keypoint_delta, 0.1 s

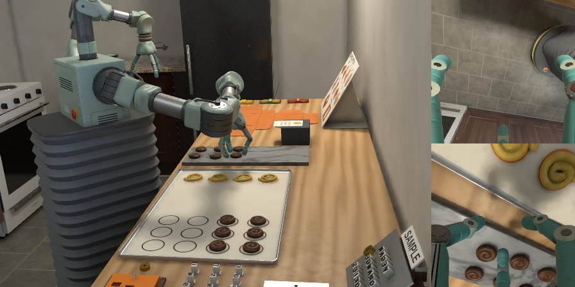R 23 586 1720, 0 100 0, -98 0 21, 56, tips 0 -36 147, 31 19 147, -31 18 147. L -342 404 2405, 0 100 0, 53 0 -85, 142, tips 0 82 147, 71 -41 147, -71 -41 147. Base. Camera 651, -2 31 95, 100 7 0

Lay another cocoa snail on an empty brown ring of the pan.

R507502568496500501505500498t500500500i500500500m500500500 L500500500499500501499501501 B500500500
